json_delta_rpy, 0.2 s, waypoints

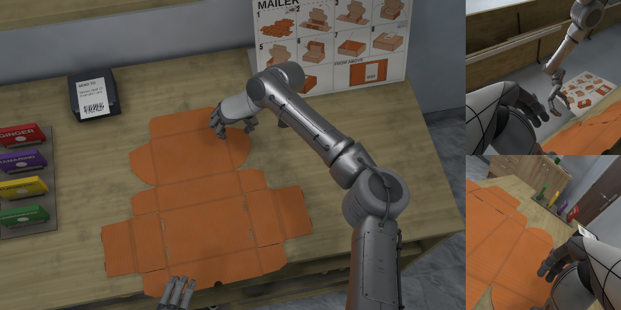R 753 -192 92, 0 1 -100, 11 99 1, 45, tips 14 20 134, 25 81 135, 6 82 135, -11 83 131. L 378 -1 86, 71 -36 -60, -54 27 -80, 46, tips 14 -20 134, 25 -82 135, 6 -82 135, -11 -82 131. Base. Camera 162 -68 1298, 40 -8 -91, -20 -98 0

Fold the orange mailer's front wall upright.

{"right": {"position": {"x": 4.3, "y": 2.2, "z": 0.1}, "rotation": {"roll": -0.3, "pitch": -0.6, "yaw": 2.0}, "grip": 0.44, "thumb": {"thumb_x": -0.2, "thumb_y": 0.1, "thumb_z": 0.1}, "middle": {"middle_x": 0.0, "middle_y": 0.2, "middle_z": 0.0}, "ring": {"ring_x": 0.0, "ring_y": -0.1, "ring_z": 0.0}}, "left": {"position": {"x": -7.0, "y": -5.6, "z": -2.3}, "rotation": {"roll": -0.5, "pitch": -1.7, "yaw": -1.1}, "thumb": {"thumb_x": 0.1, "thumb_y": 0.1, "thumb_z": 0.0}, "ring": {"ring_x": 0.0, "ring_y": 0.1, "ring_z": 0.0}}}
